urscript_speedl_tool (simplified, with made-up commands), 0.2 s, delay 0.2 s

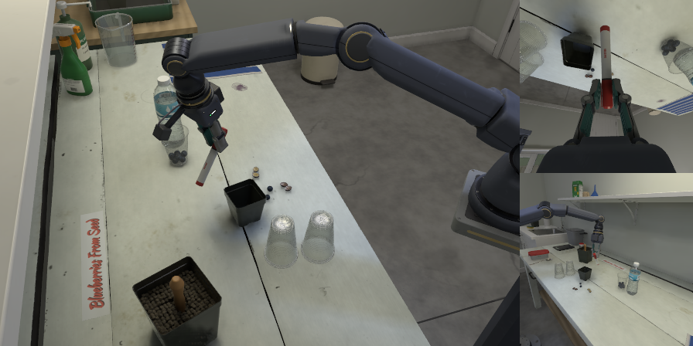R -90 583 745, 20 96 22, -72 0 69, 19. Camera 771, 0 67 74, 100 0 0

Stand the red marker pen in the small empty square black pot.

speedl(in_tool([-0.027, -0.077, -0.057, -0.14, -0.63, -0.24]), a=5)
rq_move(255)
